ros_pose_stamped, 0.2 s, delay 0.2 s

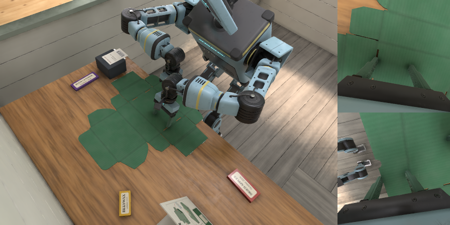R 417 -37 14, 9 0 -100, 100 1 9, 62. L 562 75 17, 23 0 -97, 1 -100 0, 84. Base. Camera 1018 525 939, -44 -40 -81, -73 67 7
right_pose: {position: {x: 0.4172, y: -0.0366, z: 0.0144}, orientation: {x: 0.702, y: 0.711, z: 0.029, w: 0.033}}
right_gripper: {position: 0.0618}
left_pose: {position: {x: 0.5618, y: 0.0746, z: 0.0166}, orientation: {x: -0.993, y: -0.003, z: -0.116, w: 0.002}}
left_gripper: {position: 0.0837}
base: {forward: 0.0000, left: 0.0000, turn_left: 0.000}

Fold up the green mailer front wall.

right_pose: {position: {x: 0.4258, y: -0.0368, z: 0.0281}, orientation: {x: 0.703, y: 0.709, z: 0.035, w: 0.036}}
right_gripper: {position: 0.0597}
left_pose: {position: {x: 0.5616, y: 0.0745, z: -0.0034}, orientation: {x: -0.994, y: -0.001, z: -0.108, w: 0.005}}
left_gripper: {position: 0.0840}
base: {forward: 0.0002, left: 0.0001, turn_left: 0.000}
